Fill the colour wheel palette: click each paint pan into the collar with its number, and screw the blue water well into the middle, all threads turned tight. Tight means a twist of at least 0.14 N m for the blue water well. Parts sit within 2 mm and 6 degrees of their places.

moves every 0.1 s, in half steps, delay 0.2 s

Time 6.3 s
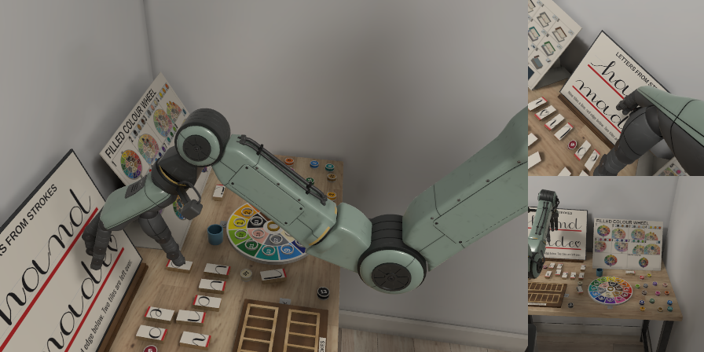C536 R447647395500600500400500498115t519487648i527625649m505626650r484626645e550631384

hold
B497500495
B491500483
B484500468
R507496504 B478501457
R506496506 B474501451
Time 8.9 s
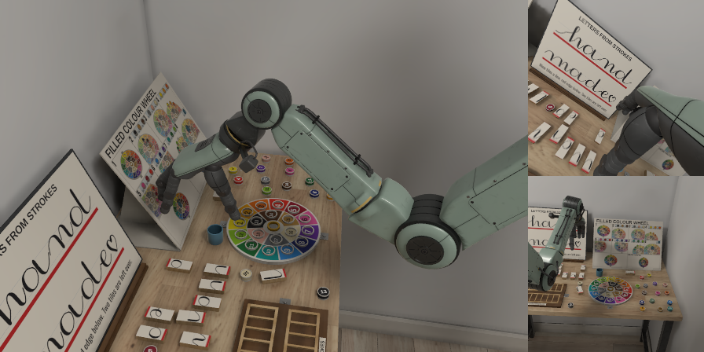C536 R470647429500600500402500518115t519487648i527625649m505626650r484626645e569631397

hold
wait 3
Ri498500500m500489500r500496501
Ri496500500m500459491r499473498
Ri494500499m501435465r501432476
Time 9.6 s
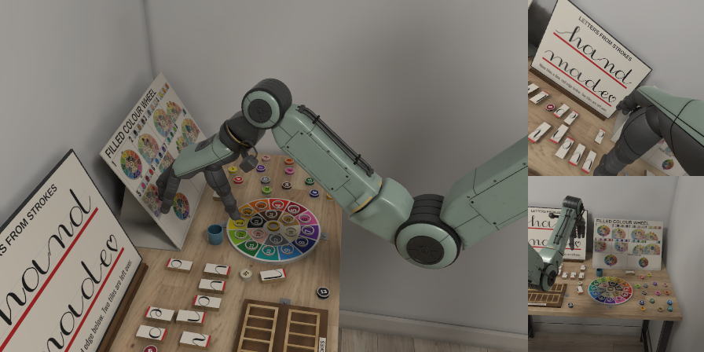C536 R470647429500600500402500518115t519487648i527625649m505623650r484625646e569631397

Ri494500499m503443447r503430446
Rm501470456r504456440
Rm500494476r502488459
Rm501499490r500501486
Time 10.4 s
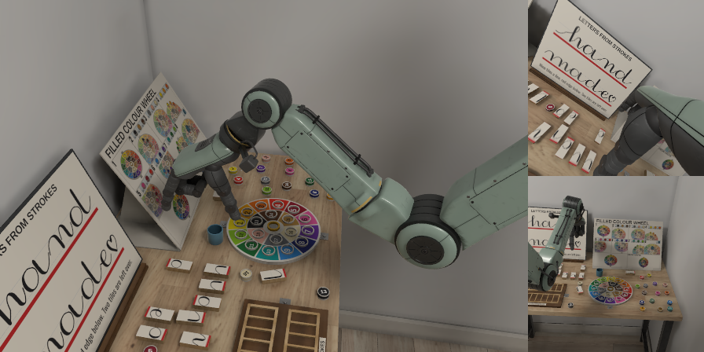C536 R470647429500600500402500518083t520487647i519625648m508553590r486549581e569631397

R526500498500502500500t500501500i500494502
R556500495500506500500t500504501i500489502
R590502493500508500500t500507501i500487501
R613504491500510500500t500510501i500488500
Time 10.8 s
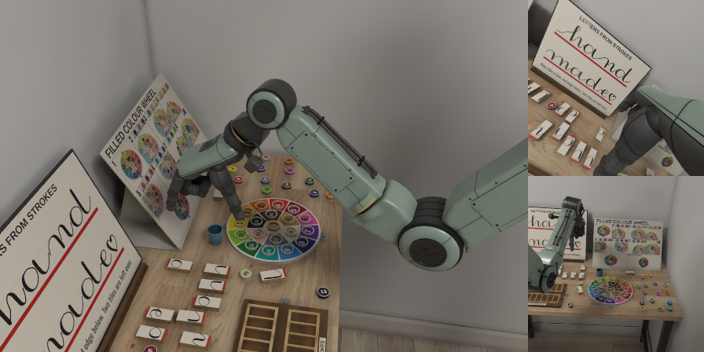C536 R474647429500600500402500519080t520488648i519622649m508553590r487548580e570632396

R626514491500512500500t500511500i500490500
R627526490499514498500t500511500i500490500
R620544491500512497500t500510500i500489500
R611560492500510497500t500510500i500489500
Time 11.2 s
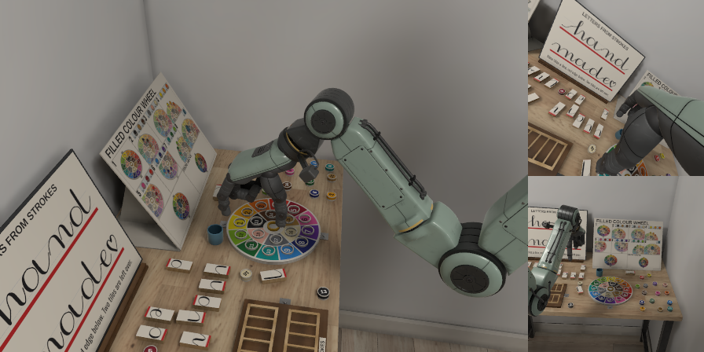C536 R502650426499600500404499529058t520502649i520604650m508553590r487548580e594643388

R604580493499510498500t500511500i500489500
R592592494499510498500t500511500i500489500
R578598494500508497500t499511500i500490500
R561596495502506499500t500510500i500495500
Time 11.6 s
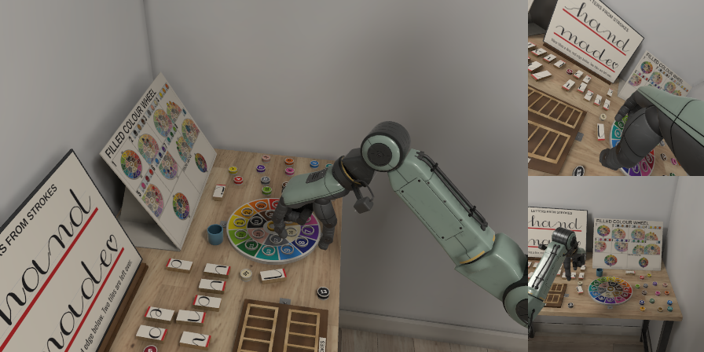C536 R522664425499600500406499535041t520513649i520592650m508553589r487548580e612647378

R536580495t500510500i500497500
R514558499t501503499i501494499
R501532502t501518496i503477494m500500497r500501497
R498514501t500501500i500500501m499500500r500501500
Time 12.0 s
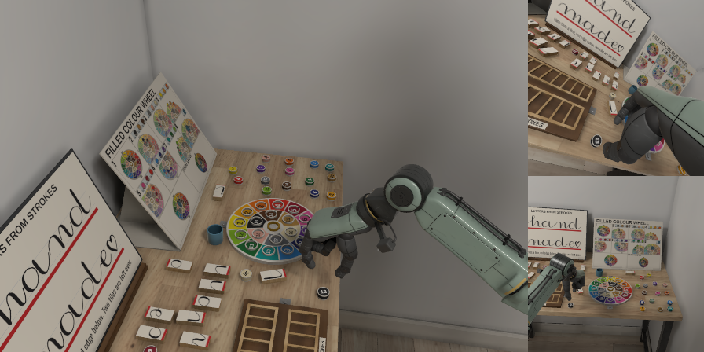C536 R534682424500600500408500539025t519525649i520585650m508552589r487548580e629646366

R500504500t500501501i500503501
R500502500t499495502i498513503m500500502r500499502
Ri499505500
hold
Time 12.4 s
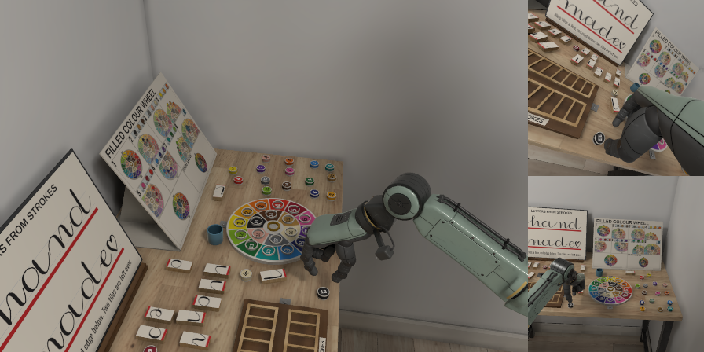C536 R534686424500600500408500539018t520529648i521579650m508552589r487549580e630646365

R500500500
hold
hold
R501514494
R501528492
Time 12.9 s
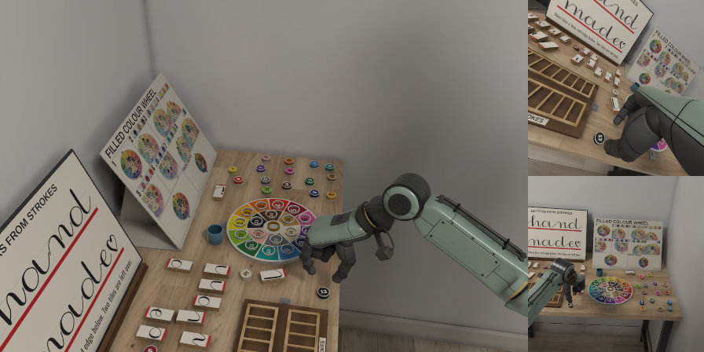C536 R534686424500600500408500539020t519529649i520583650m508552590r487548580e630646365

R502532489
R502532489
R502532493500502500500
R500528497
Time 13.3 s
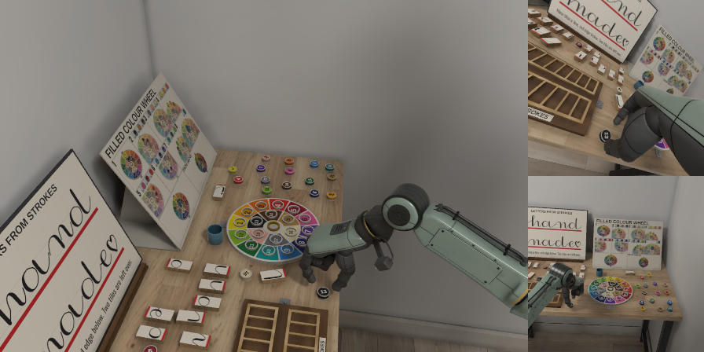C536 R534693422500600500408500539020t519529649i520583650m508552590r487548580e632646364

R500516500
R500508500
hold
hold
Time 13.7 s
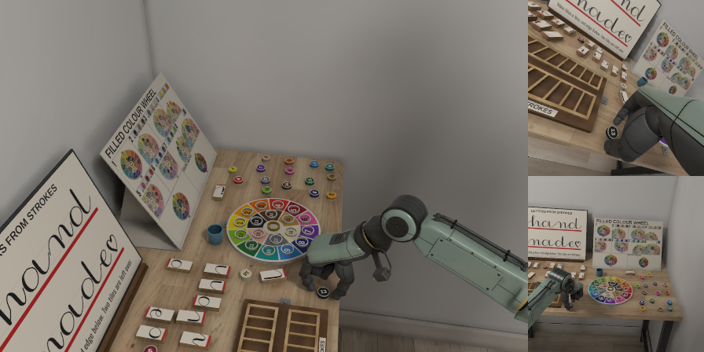C536 R534697422500600500408500539020t519529649i520583650m508552590r487548580e633646363

hold
R500498500t500505500i500498500
Rt500508500i500494500
Rt500506500i501491501
Rt500505500i501491501
Rt500501500i500499500
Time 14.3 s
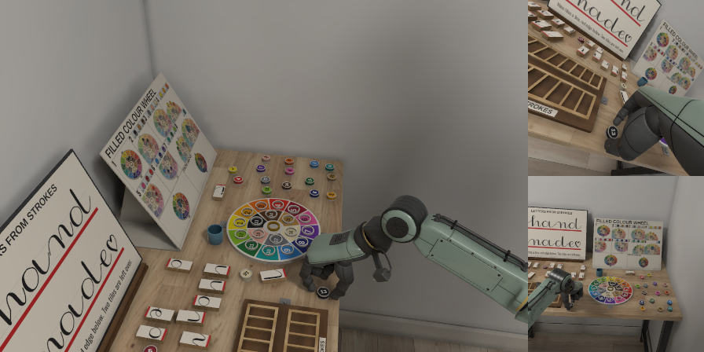C536 R534697422500600500408500539015t519533649i520581650m508552590r487548580e633646363

R500496500t501505498i501497498m500500499r500500499
R501478502t501511497i501492497m500500496r500500497
R496458505t501513496i502488496r500500496
R485440524500502500500m500500496r500500496
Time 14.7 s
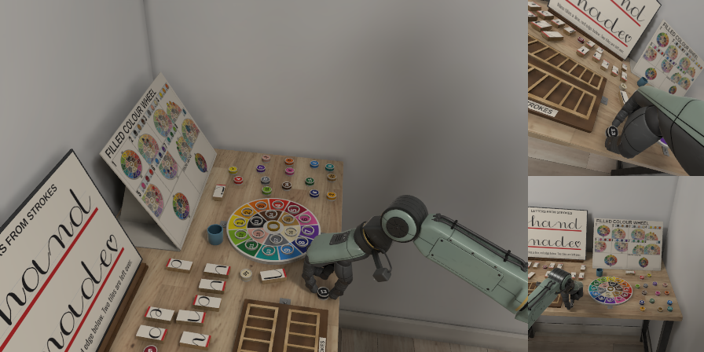C536 R534696422500600500408500539010t520536649i521577650m508553589r487548580e633646363

R472434546i502488497m500500496r500500496
R455456573499502498500m500500496r500500497
R440482594499504498500m500500496r500500497
R435496600m500500496r500501497
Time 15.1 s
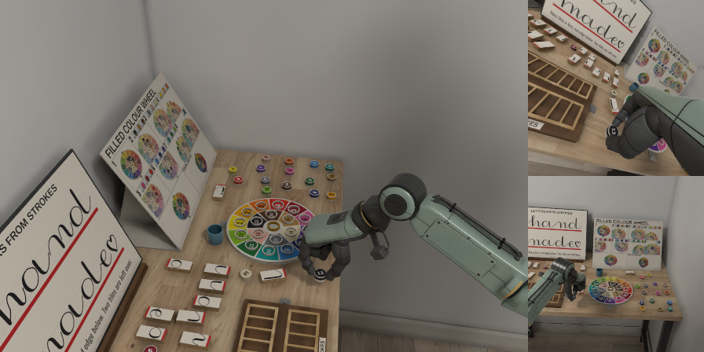C536 R530683429500600501409499540009t519537648i521576650m508553584r487548574e622647371

R436498602500502500500
R438500601501504502500m500500497r500501497
R437500599m500501497r500501497
R437500599503504500500
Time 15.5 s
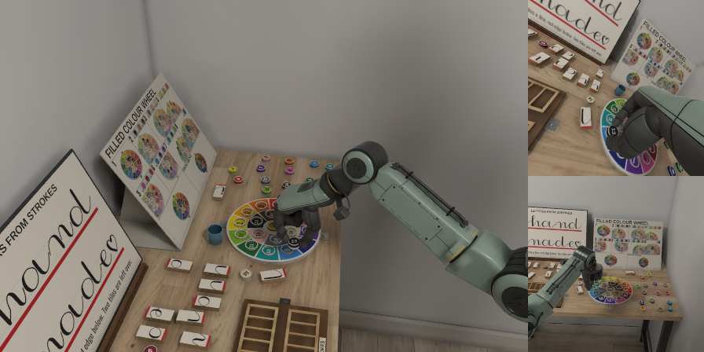C536 R517682448501600499409501542009t519537648i521576650m508553579r487549571e608646384

R438500598
R444506589501502502500t502511497m500500499r500502499
R453516575501502502500
R472528543
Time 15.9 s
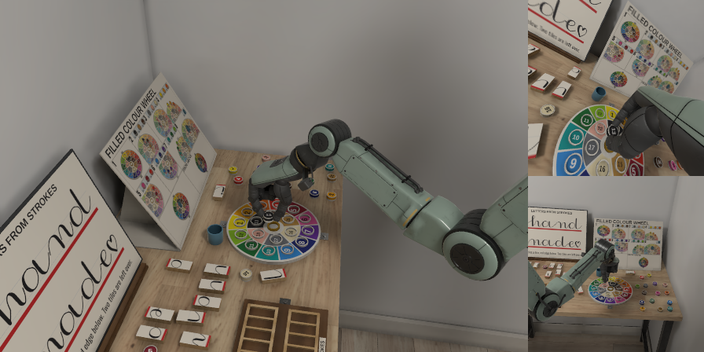C536 R503682470501600499410501544009t519537648i521576650m508554577r487550568e592639401

R492534513
R502526499
R500512497
R499506498
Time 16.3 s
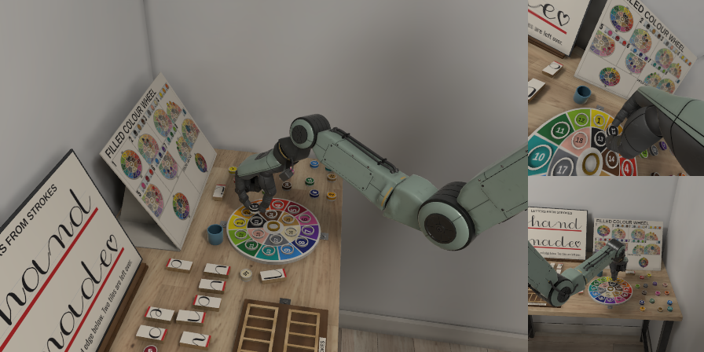C536 R497688481501600499411501545009t520537648i521576650m508554576r487552568e585634410

R499506498
hold
hold
hold
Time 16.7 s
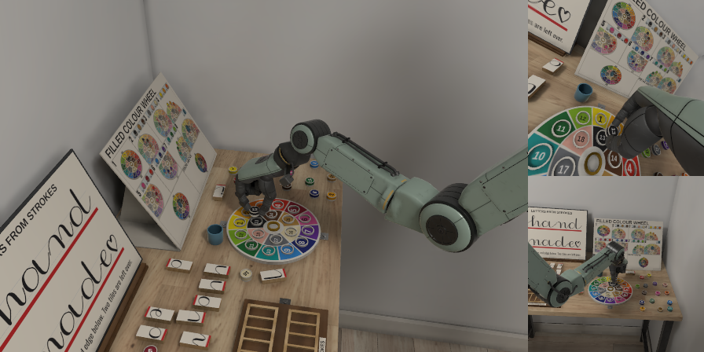C536 R497689481500600500411500545009t520537648i521576650m508554576r487552568e585634409

R506502491
R510508483
R508514487
R502514496
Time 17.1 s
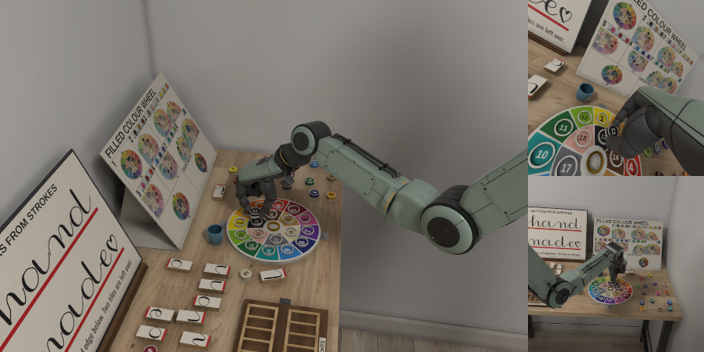C536 R498690479500600500411500545009t520537648i521576650m508554576r487552568e586635409

R500514500
R500512500
R500508500
hold
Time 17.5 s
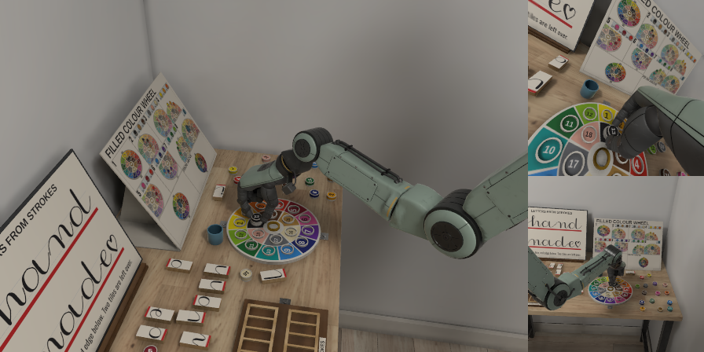C536 R498693478500600500411500545009t520537648i521576650m508554576r487552568e587636407

hold
R500506500t503522493i504477492m500500501r500499501
R500510500t505537485i507463483m500500502
R502512499t506544479i508457477m500500501
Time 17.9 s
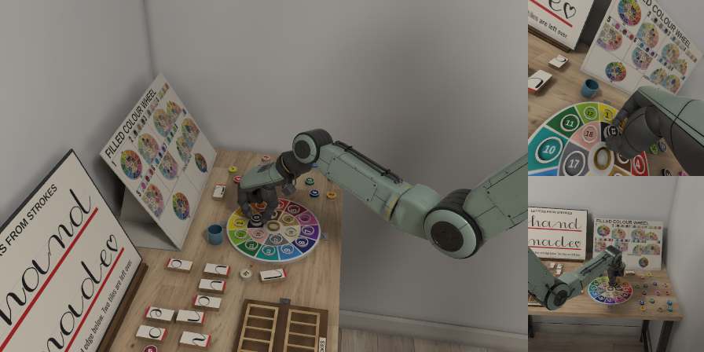C536 R498694478500600500411500545009t520537648i521576650m508554576r487552568e587636407

R502516499t506545479i508457477r500501500
R502520499m500500499r500501499
R502526499
R502534499
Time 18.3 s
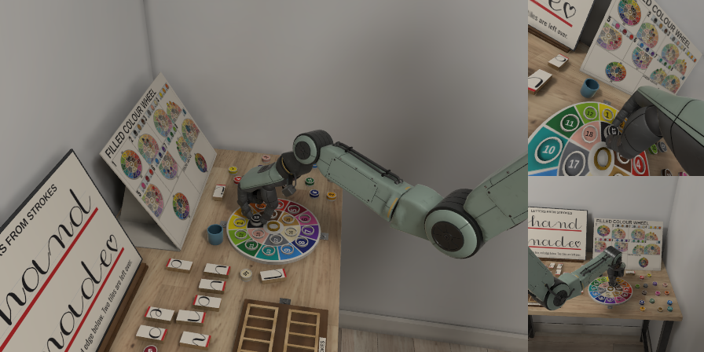C536 R498694478499600500411500545007t520538648i521575650m508554577r487551568e587636407

R502540499
R502546499
R502548499
R502540499
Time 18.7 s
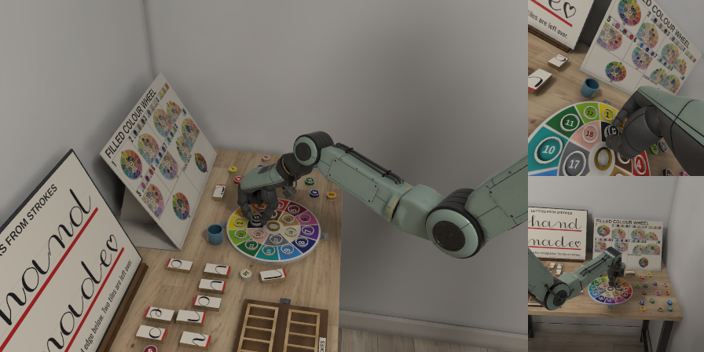C536 R498694479499600501411499545008t520537648i521574649m508554576r487552568e586635408

R502526499
R502512499
R502498499
R502496499
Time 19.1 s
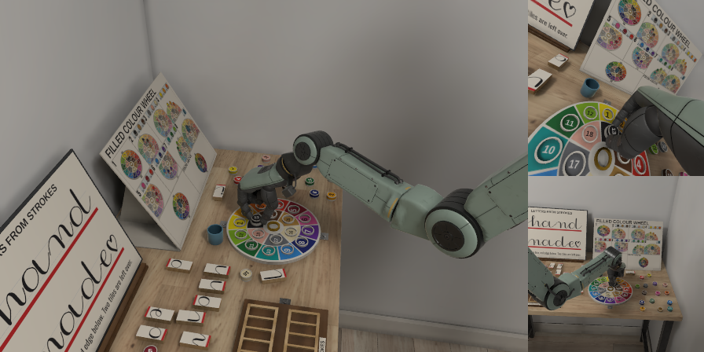C536 R498694479500600500411500545008t520537648i521575649m508554576r487552568e587636407

hold
hold
R502500499t502524492i504477492
R502502499t500499500i500499500
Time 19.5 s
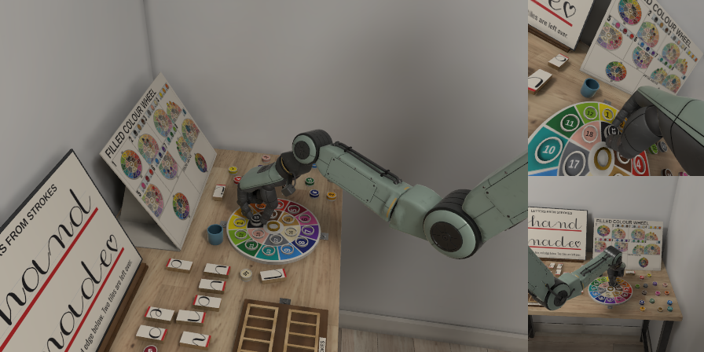C536 R498694478500600500411500545008t520538648i521575649m508554576r487552568e587636407

Ri500501500
Rt500499500
R500502500
R500496500500502500500t500499500i500499500
R500478500500506500500t500495500i499503500m500500501r500500501
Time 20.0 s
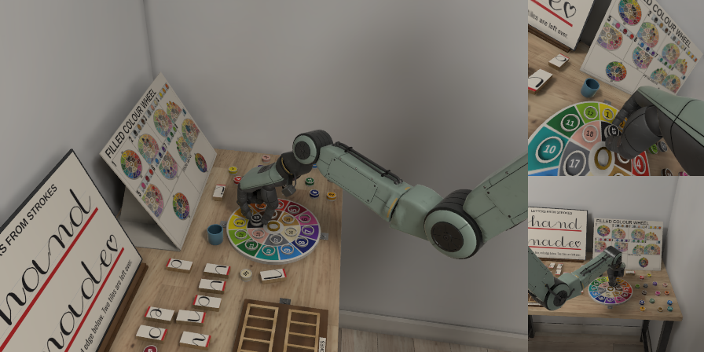C536 R498694478500600500411500545011t520536648i521578650m508554576r487552568e587636407

R504458505500508500500t500491500i499507500m500499506r500498505
R517444530500514500500t500494500i499508499m500498509r500497508
R530446557500518500500i499504500m500499509r500497508
R544466582500522500500i500499500m499500507r500499506
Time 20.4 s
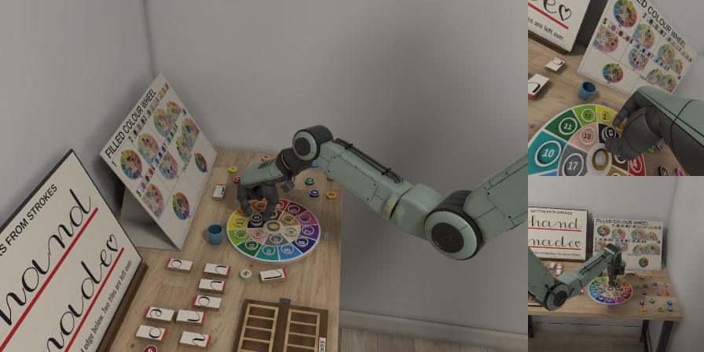C536 R499688479500600500413500549019t519529648i520583650m508553580r487550571e587636407

R554488599500524500500m499500503r500500504
R556498603500524500500i500498500m500501503
R555500601502522499500m500501502
R550510590502518499500r500500501
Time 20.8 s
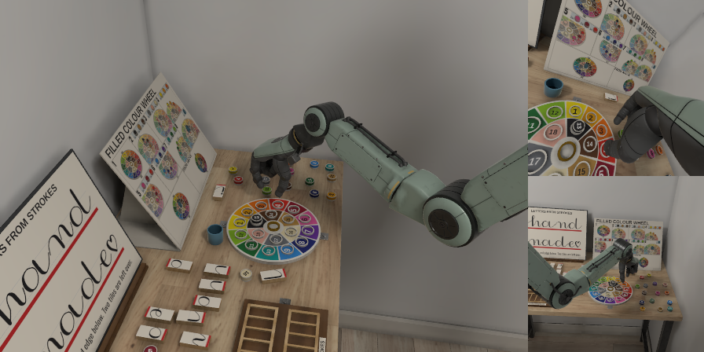C536 R508682495500600499421500562021t519528648i520584650m508552588r487548578e587633414

R540520575502514499500
R525530544502508499500
R508534514
R499526498
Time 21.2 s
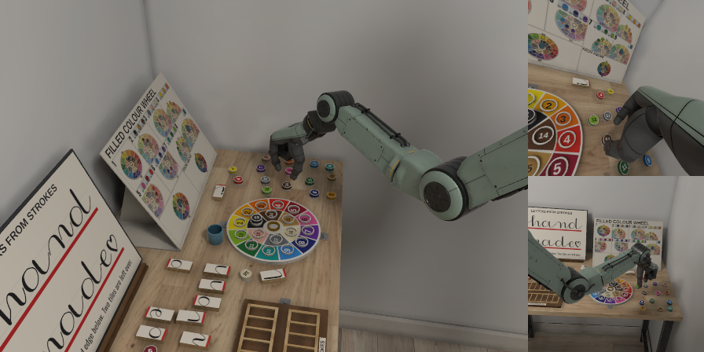C536 R519685517500600499432501573021t519528648i520584650m508553589r487549580e588627425

R498512497
R499504498
R500504500
hold
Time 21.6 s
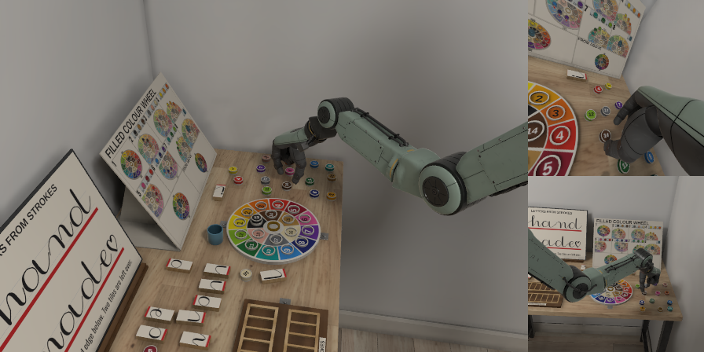C536 R519689517500600500432500573021t519528648i520584650m508553589r487549580e588627425

hold
hold
R502514499
R500528500
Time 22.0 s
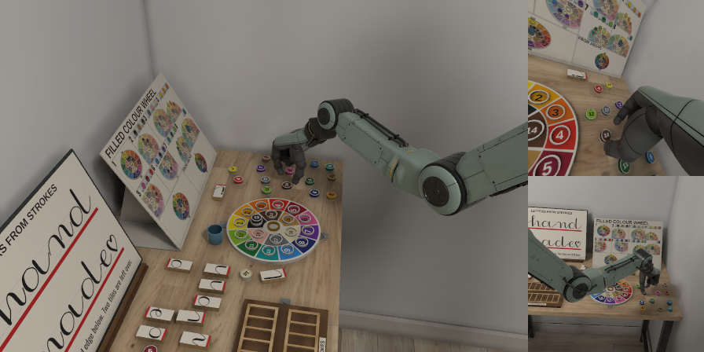C536 R519690517500600500432500573021t519528648i520584650m508553589r487549580e588627425

R500530500
R500524500
R500516500
R499508498
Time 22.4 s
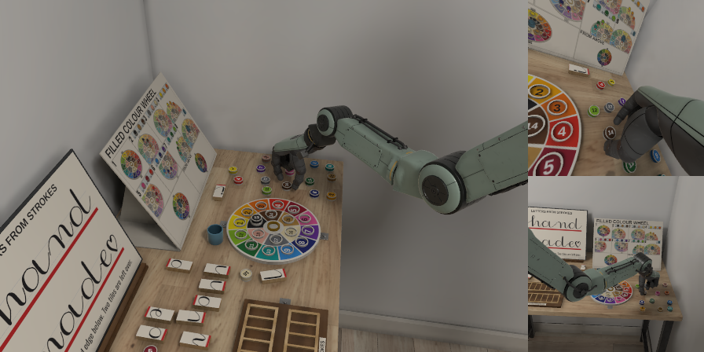C536 R519695517500600500432500573021t519528648i520584650m508553589r487549580e588627426

hold
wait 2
Rt500503500i500497500
R498498501t500506500i501493500
Rt500509500i501490500
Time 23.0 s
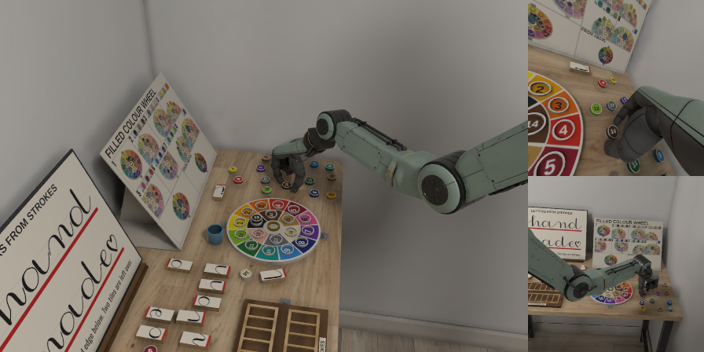C536 R519697517500600500432500573021t519528648i520584650m508553589r487549580e587627426

R500500500i500496500
Rt500503499i500496499m500500499r500500499
R499496498t501507498i501492498m500500496r500500497
R499476498t501510497i502488496r500500496
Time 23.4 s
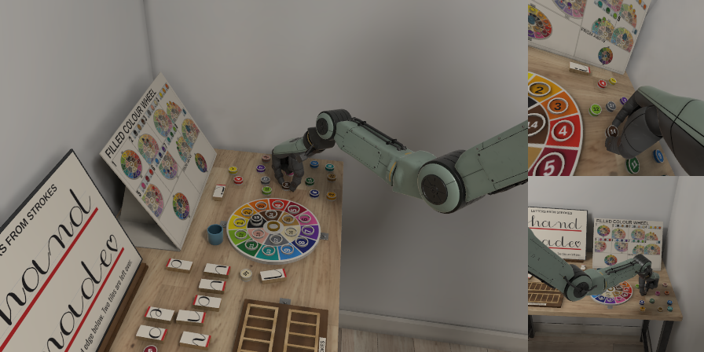C536 R519697517500600500432500573011t519535649i520577650m508553590r487549580e587627426

R497454492m500500496
R489438468t501512497i502489497m500500496r500500497
R479436438500500500500m500500496r500500497
R468456409m500500496r500500497
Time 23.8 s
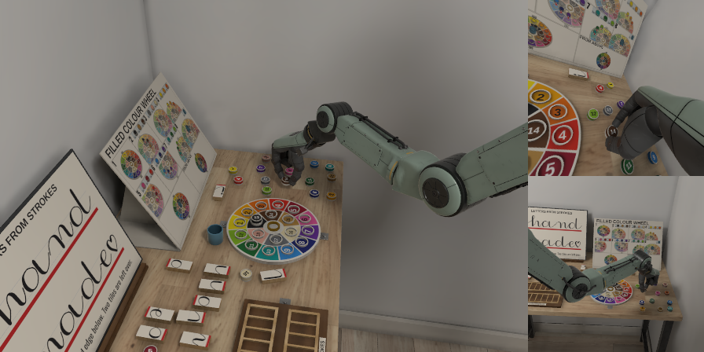C536 R518690516500600500432500573010t519535648i521575649m508553585r487549576e588628425

R461486390m500500496r500501497
R461510390r500501497
R465522406m500500497r500501497
R479534441m500500497r500501497
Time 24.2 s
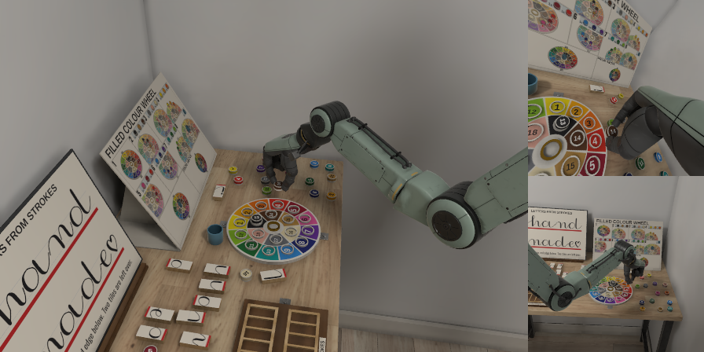C536 R511682496500600501432499573010t519536648i521575650m508553580r487549572e589635412

R491542477
R498532497m500501498r500501498
R500514500
R500504500
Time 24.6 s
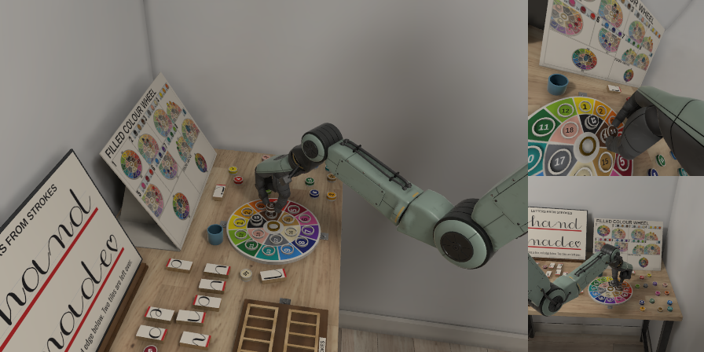C536 R508690485500600500432500573010t519536648i521575650m508553577r487550569e590638404

hold
R500500500
hold
hold
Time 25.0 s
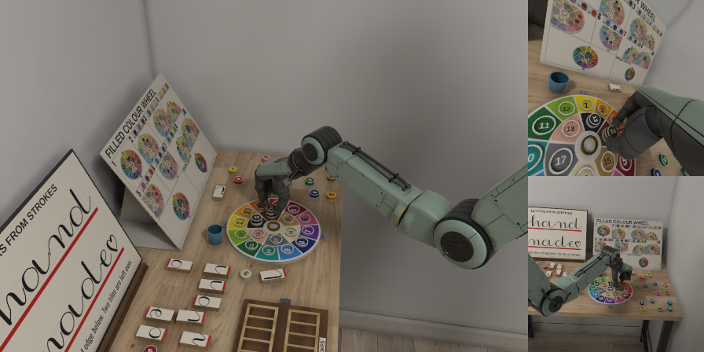C536 R507691485500600500432500573010t519536648i521575650m508554576r487551568e591638404

hold
R500504500
R501510502
R501512502
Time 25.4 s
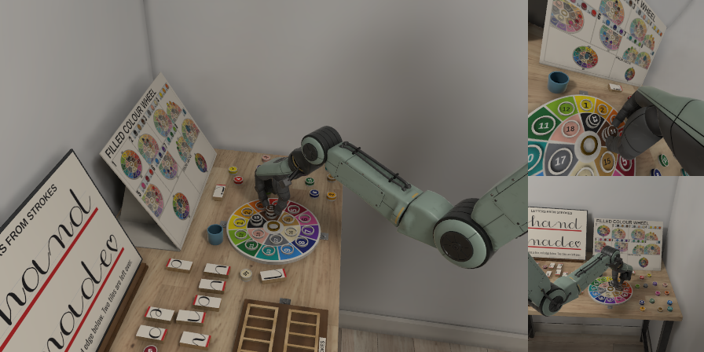C536 R507691485500600500432500573010t519536648i521575650m508554576r487551568e590638404

R501510502
R500506500
R500504500
hold
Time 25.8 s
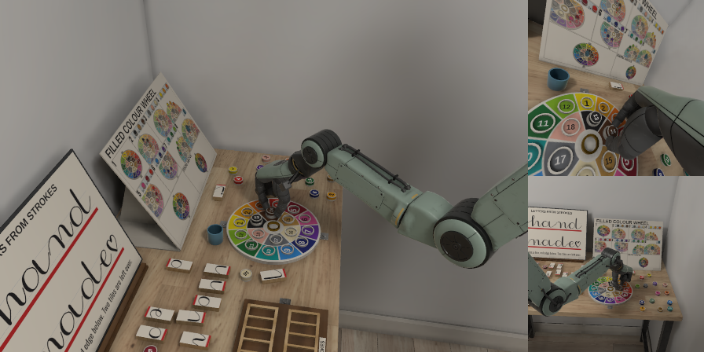C536 R508693486500600500432500573010t519536648i521575650m508554576r487551568e591638404

Rt503512497r500501500
hold
hold
R500506500t503523493i503478492m500500502r500499501
R499508498t505537484i507464483
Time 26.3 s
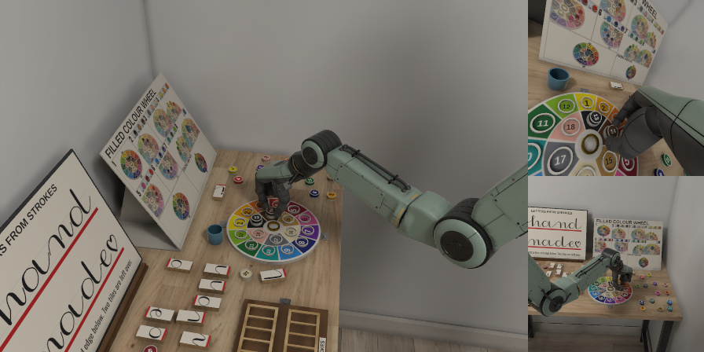C536 R508693486500600500432500573010t520536648i521575650m508554576r487552567e591638404

R499512498t506545479i509458478m500500501
R500514500i509458478m500500499r500501500
R500520500
R500526500r500501499
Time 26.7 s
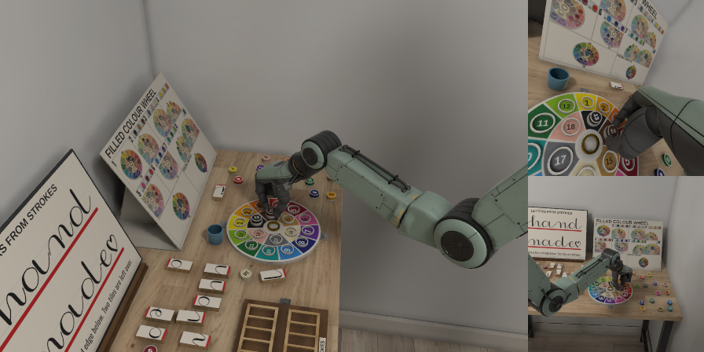C536 R508694486500600500432500573008t520537648i521574649m508554577r487551568e590638404

R500532500t506544479i509458478
R500538500
R499546498
R499548498
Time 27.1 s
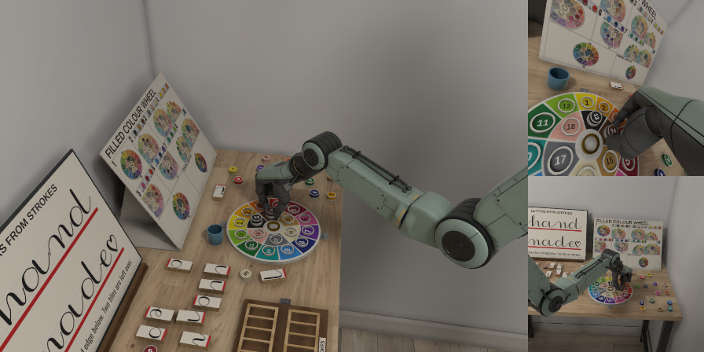C536 R508694486499600501432499573008t520537648i521574649m508554576r487552568e590638404

R499536498
R499524498
R499508498
R500496497
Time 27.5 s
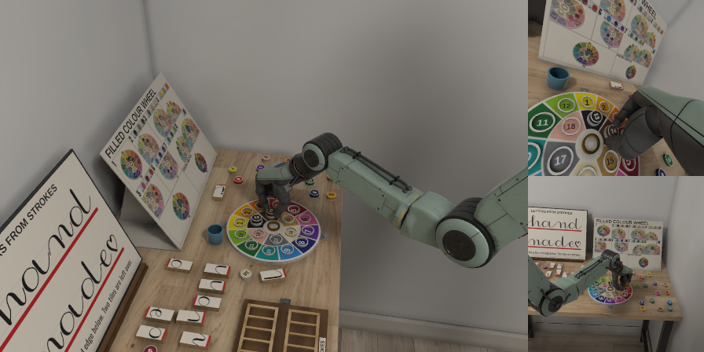C536 R508694486499600501432499573008t519537648i521574649m508554576r487552567e590638404

R499494498
hold
hold
R499498498t503524492i504477492
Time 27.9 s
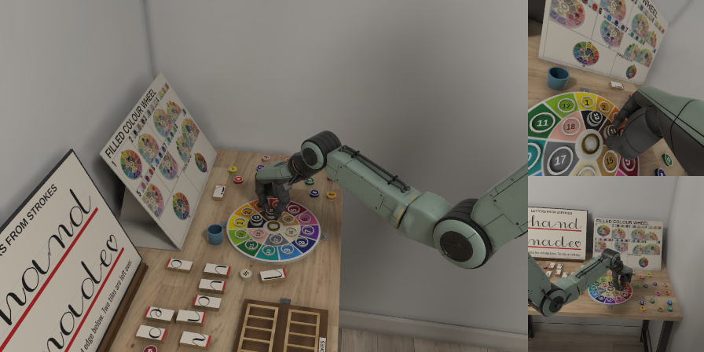C536 R508694486500600500432500573008t519536648i521574649m508554576r487552567e591638404

R500500500t500499500i500499500
Ri500501500
hold
Rt500500499
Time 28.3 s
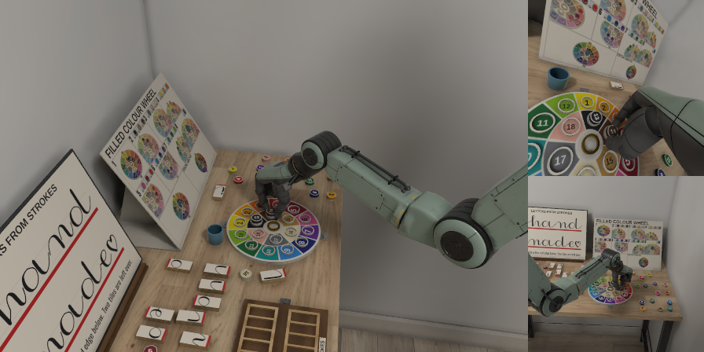C536 R508694486500600500432500573011t519535648i521575649m508554576r487552567e591638404

R500494500i500500499
R502472499500502500500t500496500i499504500m500500501r500500501
R508452507500504500500t501493500i499508500m500501504r500498505
R533446531500504500500t501494501i499508501m500499507r500497508
R559452556500506500500t500498501i499504501m500500507r500497508
